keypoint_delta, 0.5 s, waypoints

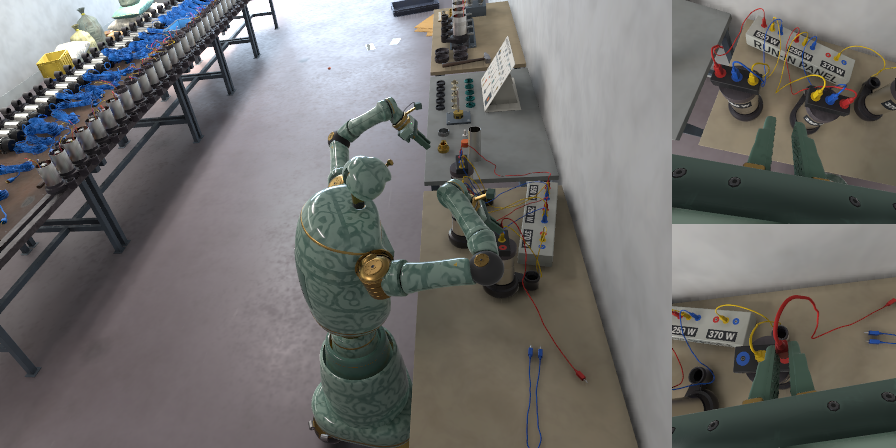R 335 1109 1302, 67 74 -2, -2 0 -100, 12. L 176 1041 1768, 63 77 -9, -14 -1 -99, 20. Base. Camera 1428, -10 61 79, 99 17 0

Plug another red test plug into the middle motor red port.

R511545506508492495510492519 L500500500 B500500500
